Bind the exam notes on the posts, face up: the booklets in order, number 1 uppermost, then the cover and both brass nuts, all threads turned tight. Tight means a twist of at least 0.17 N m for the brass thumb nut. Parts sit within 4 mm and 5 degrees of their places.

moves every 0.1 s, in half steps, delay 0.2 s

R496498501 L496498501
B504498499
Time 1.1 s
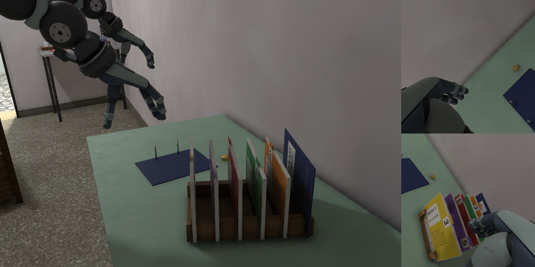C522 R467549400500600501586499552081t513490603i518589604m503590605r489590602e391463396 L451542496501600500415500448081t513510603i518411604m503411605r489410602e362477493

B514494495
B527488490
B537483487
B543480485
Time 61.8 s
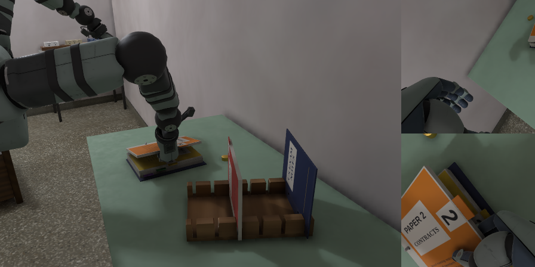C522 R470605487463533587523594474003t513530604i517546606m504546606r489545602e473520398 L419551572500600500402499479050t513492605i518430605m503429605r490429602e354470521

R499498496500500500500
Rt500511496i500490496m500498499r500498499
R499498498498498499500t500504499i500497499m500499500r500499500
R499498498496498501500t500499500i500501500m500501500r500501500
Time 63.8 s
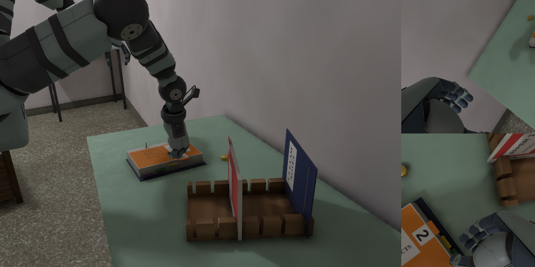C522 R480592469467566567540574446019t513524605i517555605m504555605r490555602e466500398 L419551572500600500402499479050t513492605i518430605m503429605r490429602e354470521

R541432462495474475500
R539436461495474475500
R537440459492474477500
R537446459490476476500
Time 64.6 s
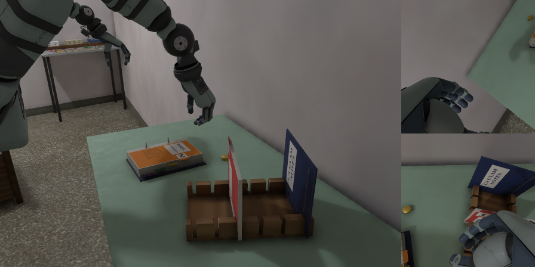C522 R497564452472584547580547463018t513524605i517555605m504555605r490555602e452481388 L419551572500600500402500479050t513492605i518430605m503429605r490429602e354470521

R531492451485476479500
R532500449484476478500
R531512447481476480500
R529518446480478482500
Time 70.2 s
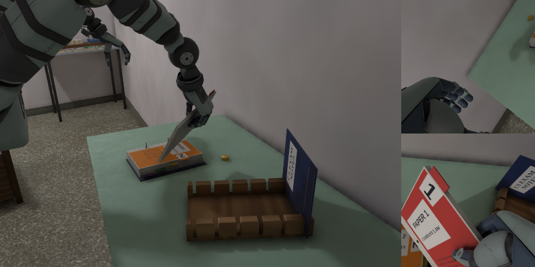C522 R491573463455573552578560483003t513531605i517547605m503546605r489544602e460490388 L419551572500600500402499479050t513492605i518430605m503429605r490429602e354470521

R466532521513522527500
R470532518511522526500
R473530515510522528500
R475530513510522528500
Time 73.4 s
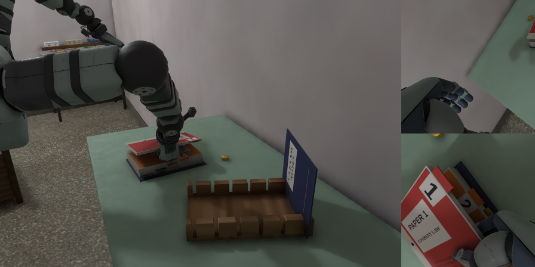C522 R470602487461525589522596483003t512531605i517547605m503546605r489545602e474523393 L419551572500600500402499479050t513492605i518430605m503429605r490429602e354470521

R499506496482500490500
R499502496488500492500
R499500496
hold
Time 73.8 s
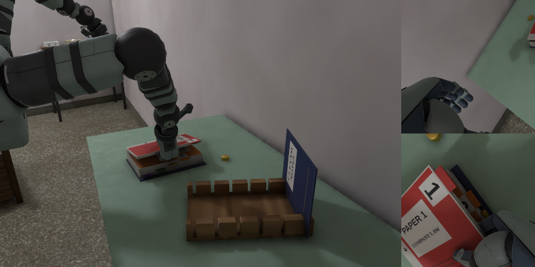C522 R470604487463537585528592472003t512531604i517547605m503547605r489546603e473519399 L419551572500600500402499479050t513492605i518430605m503429605r490429602e354470521

hold
R499498498499500502500t500508497i500494498m500498499r500498499
R499496498496500505500t500501500i500499500m500499500r500499500
R501494496494498505500t500499500i500501500m500501500r500501500
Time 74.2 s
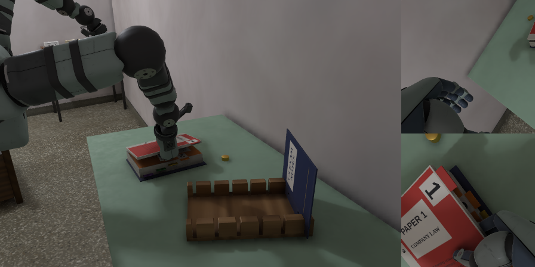C522 R470604487463538585527592471003t512531604i517547605m503547605r489546603e473519399 L419551572500600500402499479050t513492605i518430605m503429605r490429602e354470521

R501492498495498503500t500499500
R499494498495500503500t500499500i500501500m500501500r500501499
R500494494495500503500m500501500r500501500
R509496478488500498500t500496499i500504499m500505499r500505500
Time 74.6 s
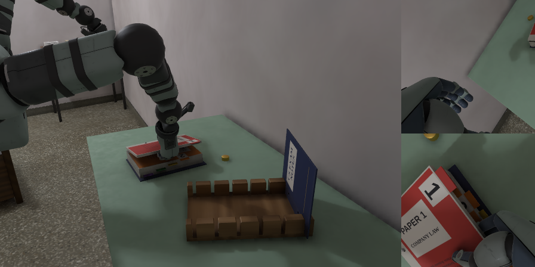C522 R470603487461540583525591468007t512529605i517549606m503549606r489548603e472517400 L419551572500600500402499479050t513492605i518430605m503429605r490429602e354470521

R518500461479500492500t500495500i500507499m500507499r500506499
R520506456475498486500i501507499m500505500r501507499
R520506456473498486500i501503500r501506499
R521498450478500489500t501499500i501500500r502504499
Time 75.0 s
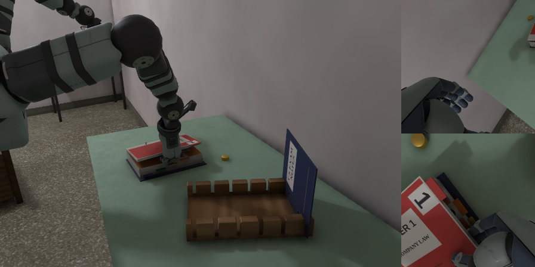C522 R473603481463550578528586458016t512526604i517554605m503554605r489554603e471514401 L419551572500600500402499479050t513492605i518430605m503429605r490429602e354470521

R524484447485500493500r501500500e494480484
R522452463491498495500r500498500e490468476
R521420479495496494500
R536412484499490489500i500499500r499498500
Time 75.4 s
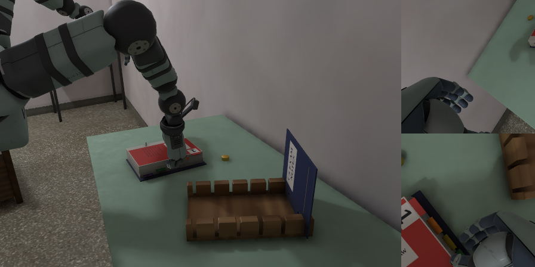C522 R478600470467564569535577446018t513524604i518556605m503555606r490557602e468506399 L419551572499600500402499479050t513492605i518430605m503429605r490429602e353470521

R556418479499482483500
R573426474498478479500
R578434469498476479500
R579440465496474478500
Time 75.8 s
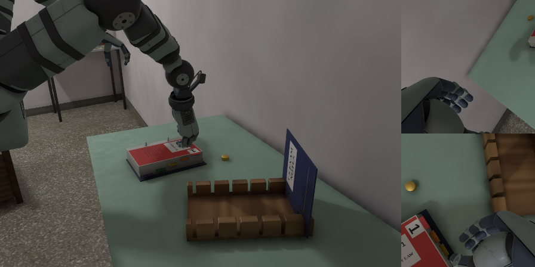C522 R488583466467568565547572449018t513524604i518555605m503555606r489555602e465497396 L418551572500600500402500479050t513492605i518430605m503429605r490429602e354470521

R578444463495474475500
R577450460493474475500
R576456456491474474500
R572464455488474476500
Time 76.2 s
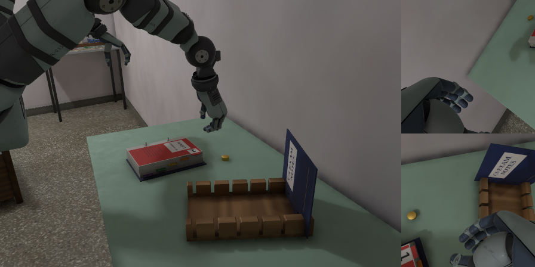C522 R508570457468578554570558459018t513524604i518555605m503555606r489555602e460490395 L419551572500600500402500479050t513492605i518430605m503429605r490429602e354470521

R571474452488476478500
R569482452488476478500
R565488451486476477500
R561494449484476476500
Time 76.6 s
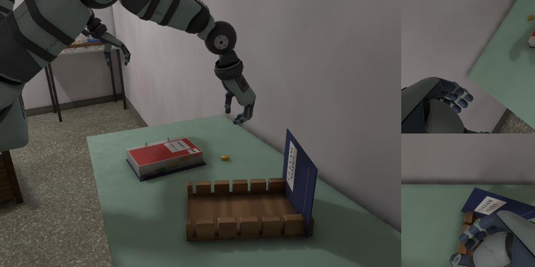C522 R524564446473587541586541469018t513524604i518555605m503555606r489555602e459489396 L419551572500600500402500479050t513492605i518430605m503429605r490429602e354470521

R560500447482476478500
R555506448481476480500
R555508450481478480500
R553508449479478479500
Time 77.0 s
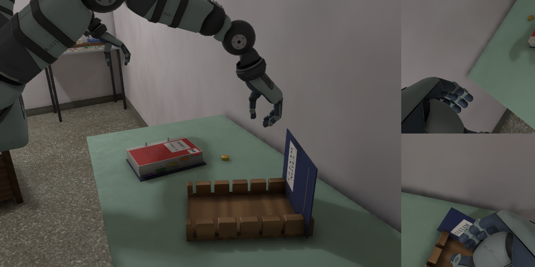C522 R536564436481595526595524480018t513524604i518555605m503555606r489555602e460490397 L419551572500600500402500479050t513492605i518430605m503429605r490429602e354470521

R552510447479478479500
R550510446479478479500
R544510451480480482500
R526506468489488488500
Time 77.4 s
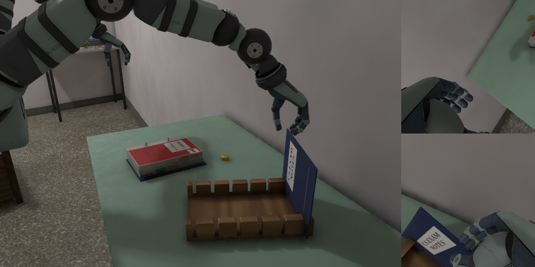C522 R549566424493599508600507495018t513524604i518555605m503555606r489555602e462494397 L419551572500600500402499479050t513492605i518430605m503429605r490429602e353470521

R508502488
hold
R496498501500500500500
R496502499t500502500m500497499r500499500
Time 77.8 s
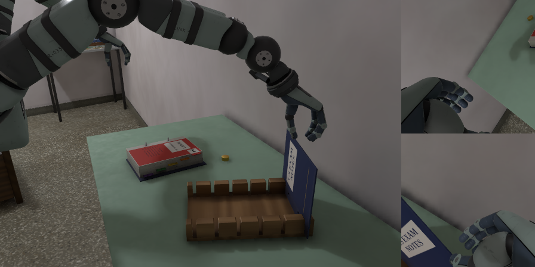C522 R554567418500600501600500502018t513524604i518555605m503555606r489555602e464496397 L419551572500600500402499479050t513492605i518430605m503429605r490429602e353470521

R500520500m500498499r500498500
R500542500500502500500t500507498i500497499m500498499
R500556500t500501500i500498500m500499500
R499560498t500503499i500499500
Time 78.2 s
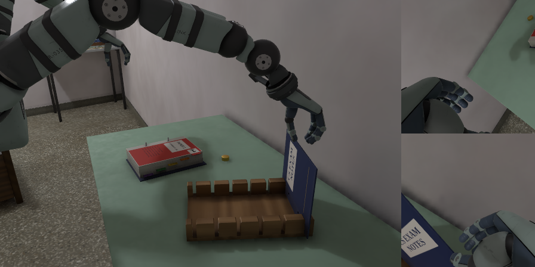C522 R554572419500600500600500502014t513527604i518554605m503553605r489554602e465499397 L419551572500600500402500479050t513492605i518430605m503429605r490429602e353470521

R499562498t501507498i500498499m500498499
R496558499t500498501i500500501m500500501
R496534499m500501501
R498510499
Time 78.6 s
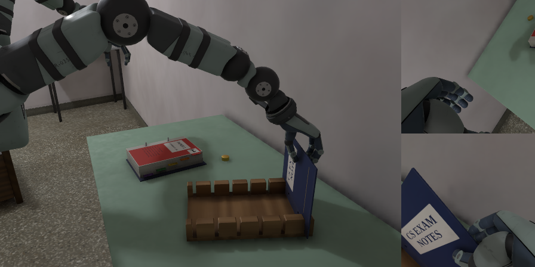C522 R554585419500600500600500501008t513531603i518552604m503552605r489553602e468505398 L419551572500600500402499479050t513492605i518430605m503429605r490429602e353470521

R498498499
Rt500499500
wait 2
Rt500505500i500495500m500496500r500497500
Ri500493500m500494500r500496500
Rt500506500i500493500m500494500r500495500
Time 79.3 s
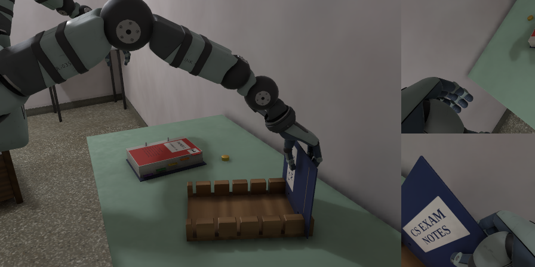C522 R554587419500600500600500501014t513526605i518553606m503553606r489553602e469506398 L419551572500600500402500479050t513492605i518430605m503429605r490429602e353470521

Rt500505500i500493500m500494500r500495500
Rt500505499i500494499m500494499r500495500
Rt500503499i500497499m500499499r500494500
Rt501508497i499495498m501499499r500493500
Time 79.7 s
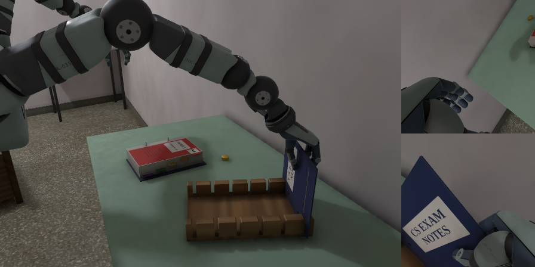C522 R554587419500600500600500501001t513532605i518545606m503546606r489547602e469506398 L419551572500600500402499479050t513492605i518430605m503429605r490429602e353470521

Rt501514495i499493497m501498498
R499480498t502516494i499492497m501496498r501497499
R499446498i499492497r501496498
R497418503m500497499r501495498
